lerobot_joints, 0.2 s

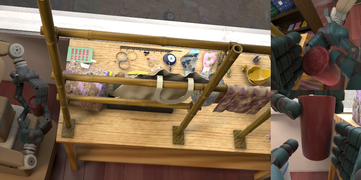R joints -1 -6 41 82 -89 -49, 214 85 727, -9 100 0, 100 9 0, 79, tips 0 -54 181, 43 51 184, 14 51 184, -14 51 184, -43 51 184. L joints -44 4 112 82 -64 -39, 207 104 827, 49 -78 -39, -85 -32 -42, 61, tips 0 44 180, 43 -42 183, 14 -42 183, -14 -42 183, -43 -42 183. Torso joints 603. Camera 646 -526 2448, 3 44 -90, 98 15 11
{"right_j1.pos": -0.6, "right_j2.pos": -5.9, "right_j3.pos": 41.4, "right_j4.pos": 82.3, "right_j5.pos": -89.1, "right_j6.pos": -49.4, "right_grip.pos": 50, "right_thumb_x.pos": 0.0, "right_thumb_y.pos": -53.8, "right_thumb_z.pos": 180.7, "right_index_x.pos": 42.7, "right_index_y.pos": 50.8, "right_index_z.pos": 183.6, "right_middle_x.pos": 14.2, "right_middle_y.pos": 50.8, "right_middle_z.pos": 183.6, "right_ring_x.pos": -14.2, "right_ring_y.pos": 50.8, "right_ring_z.pos": 183.6, "right_little_x.pos": -42.7, "right_little_y.pos": 50.8, "right_little_z.pos": 183.6, "left_j1.pos": -44.2, "left_j2.pos": 4.4, "left_j3.pos": 112.3, "left_j4.pos": 81.7, "left_j5.pos": -64.2, "left_j6.pos": -39.3, "left_grip.pos": 39, "left_thumb_x.pos": 0.0, "left_thumb_y.pos": 44.5, "left_thumb_z.pos": 179.7, "left_index_x.pos": 42.7, "left_index_y.pos": -41.9, "left_index_z.pos": 183.4, "left_middle_x.pos": 14.2, "left_middle_y.pos": -41.9, "left_middle_z.pos": 183.4, "left_ring_x.pos": -14.2, "left_ring_y.pos": -42.0, "left_ring_z.pos": 183.4, "left_little_x.pos": -42.7, "left_little_y.pos": -41.9, "left_little_z.pos": 183.4, "t1.pos": 602.5}

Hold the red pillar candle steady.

{"right_j1.pos": -0.9, "right_j2.pos": -6.1, "right_j3.pos": 42.0, "right_j4.pos": 81.9, "right_j5.pos": -88.9, "right_j6.pos": -49.0, "right_grip.pos": 51, "right_thumb_x.pos": 0.0, "right_thumb_y.pos": -54.3, "right_thumb_z.pos": 180.7, "right_index_x.pos": 42.7, "right_index_y.pos": 51.0, "right_index_z.pos": 183.6, "right_middle_x.pos": 14.2, "right_middle_y.pos": 51.0, "right_middle_z.pos": 183.6, "right_ring_x.pos": -14.2, "right_ring_y.pos": 51.0, "right_ring_z.pos": 183.6, "right_little_x.pos": -42.7, "right_little_y.pos": 51.0, "right_little_z.pos": 183.6, "left_j1.pos": -44.3, "left_j2.pos": 4.4, "left_j3.pos": 112.5, "left_j4.pos": 81.7, "left_j5.pos": -64.2, "left_j6.pos": -39.2, "left_grip.pos": 29, "left_thumb_x.pos": 0.0, "left_thumb_y.pos": 22.8, "left_thumb_z.pos": 175.1, "left_index_x.pos": 42.7, "left_index_y.pos": -33.0, "left_index_z.pos": 182.4, "left_middle_x.pos": 14.2, "left_middle_y.pos": -33.0, "left_middle_z.pos": 182.4, "left_ring_x.pos": -14.2, "left_ring_y.pos": -32.1, "left_ring_z.pos": 181.4, "left_little_x.pos": -42.7, "left_little_y.pos": -33.0, "left_little_z.pos": 182.4, "t1.pos": 602.6}
